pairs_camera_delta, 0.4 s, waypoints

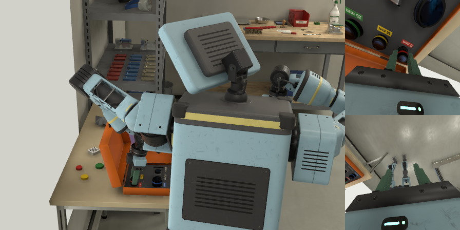R 395 44 1748, -3 91 41, 98 10 -16, 58. L -158 262 1827, -19 91 38, 24 42 -88, 27. Base. Camera 1052, 3 -91 -41

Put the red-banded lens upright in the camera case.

R: position x=+0 y=+0 z=+0 | L: position x=+0 y=+2 z=+1 grip=-5 | base forward=+0 left=+0 turn_left=+0.0
